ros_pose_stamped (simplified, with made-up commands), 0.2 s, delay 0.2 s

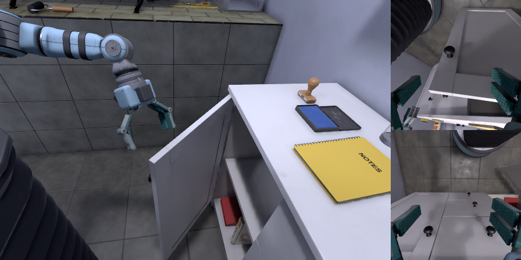R 454 -212 788, 0 0 -100, 0 100 0, 120. L 344 324 789, 29 -46 -84, 70 70 -14, 120. Camera 372 -77 1170, 16 73 -66, 99 -15 7
right_pose: {position: {x: 0.4538, y: -0.2117, z: 0.7878}, orientation: {x: 0.000, y: -1.000, z: 0.000, w: 0.000}}
right_gripper: {position: 0.1200}
left_pose: {position: {x: 0.3443, y: 0.3239, z: 0.7887}, orientation: {x: 0.351, y: 0.892, z: -0.168, w: 0.228}}
left_gripper: {position: 0.1200}

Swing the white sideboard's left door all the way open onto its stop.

right_pose: {position: {x: 0.4540, y: -0.2119, z: 0.7876}, orientation: {x: 0.000, y: -1.000, z: 0.000, w: 0.000}}
left_pose: {position: {x: 0.3910, y: 0.2710, z: 0.8360}, orientation: {x: 0.377, y: 0.888, z: -0.116, w: 0.237}}
